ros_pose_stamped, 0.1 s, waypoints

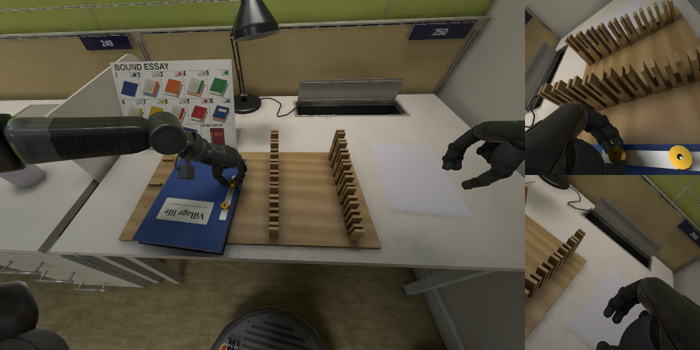R 466 -280 214, 0 0 -100, 99 17 0, 30, tips 15 25 124, 24 69 125, 7 69 126, -10 40 66, -21 39 59. L 476 196 63, -1 1 -100, -57 82 1, 14, tips 15 -32 124, 24 -61 125, 6 -61 124, -10 -43 56, -22 -42 51. Base. Head 13 40. Camera 165 19 495, 62 17 -77, 22 -98 -4
right_pose: {position: {x: 0.4656, y: -0.2800, z: 0.2135}, orientation: {x: -0.644, y: -0.765, z: 0.001, w: 0.001}}
right_gripper: {position: 0.0296}
right_thumb: {thumb_x: 0.0148, thumb_y: 0.0246, thumb_z: 0.1242}
right_index: {index_x: 0.0238, index_y: 0.0692, index_z: 0.1255}
right_middle: {middle_x: 0.0066, middle_y: 0.0692, middle_z: 0.1255}
right_ring: {ring_x: -0.0098, ring_y: 0.0404, ring_z: 0.0660}
right_little: {little_x: -0.0215, little_y: 0.0389, little_z: 0.0595}
left_pose: {position: {x: 0.4757, y: 0.1963, z: 0.0632}, orientation: {x: 0.296, y: -0.955, z: -0.004, w: 0.002}}
left_gripper: {position: 0.0137}
left_thumb: {thumb_x: 0.0154, thumb_y: -0.0319, thumb_z: 0.1240}
left_index: {index_x: 0.0239, index_y: -0.0606, index_z: 0.1250}
left_middle: {middle_x: 0.0061, middle_y: -0.0606, middle_z: 0.1245}
left_ring: {ring_x: -0.0100, ring_y: -0.0426, ring_z: 0.0559}
left_little: {little_x: -0.0218, little_y: -0.0420, little_z: 0.0510}
base: {forward: 0.0000, left: 0.0000, turn_left: 0.000}
head: {pan: 0.222, tilt: 0.694}

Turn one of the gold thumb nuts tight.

right_pose: {position: {x: 0.4661, y: -0.2806, z: 0.2142}, orientation: {x: -0.644, y: -0.765, z: 0.001, w: 0.001}}
right_gripper: {position: 0.0297}
right_thumb: {thumb_x: 0.0150, thumb_y: 0.0239, thumb_z: 0.1242}
right_index: {index_x: 0.0238, index_y: 0.0687, index_z: 0.1254}
right_middle: {middle_x: 0.0066, middle_y: 0.0684, middle_z: 0.1255}
right_ring: {ring_x: -0.0098, ring_y: 0.0404, ring_z: 0.0661}
right_little: {little_x: -0.0213, little_y: 0.0389, little_z: 0.0595}
left_pose: {position: {x: 0.4756, y: 0.1968, z: 0.0637}, orientation: {x: 0.209, y: -0.978, z: -0.001, w: 0.002}}
left_gripper: {position: 0.0000}
left_thumb: {thumb_x: 0.0145, thumb_y: -0.0400, thumb_z: 0.1218}
left_index: {index_x: 0.0225, index_y: -0.0568, index_z: 0.1237}
left_middle: {middle_x: 0.0060, middle_y: -0.0577, middle_z: 0.1235}
left_ring: {ring_x: -0.0101, ring_y: -0.0421, ring_z: 0.0560}
left_little: {little_x: -0.0211, little_y: -0.0412, little_z: 0.0518}
base: {forward: 0.0005, left: -0.0007, turn_left: 0.001}
head: {pan: 0.224, tilt: 0.694}
